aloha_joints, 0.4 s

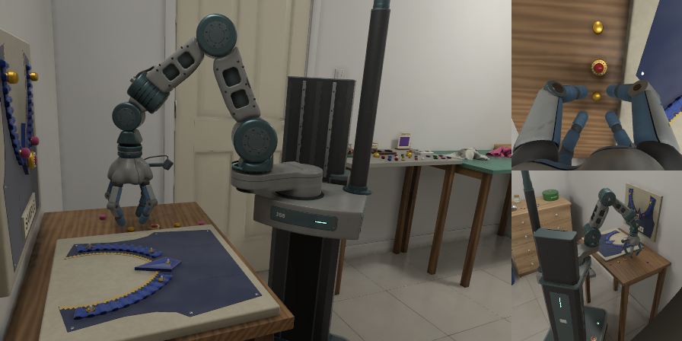R joints 38 26 16 125 0 39 -63, 332 -381 47, 0 0 -100, 100 -1 0, 50, tips 0 -33 157, 36 0 158, 0 36 158, -37 0 158. Torso joints 555. Base. Camera 1093 221 400, -92 -32 -22, -34 94 6
[0.656, 0.448, 0.276, 2.189, 0.001, 0.680, -1.093, 0.31, 0.000, -0.033, 0.157, 0.036, 0.000, 0.158, 0.000, 0.036, 0.158, -0.037, 0.000, 0.158, 0.555, 0.000, 0.000, 0.000]

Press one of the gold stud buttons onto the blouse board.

[0.656, 0.446, 0.286, 2.184, 0.001, 0.674, -1.091, 0.24, 0.000, -0.027, 0.157, 0.031, 0.000, 0.157, 0.000, 0.030, 0.157, -0.030, 0.000, 0.157, 0.555, 0.000, 0.000, 0.000]
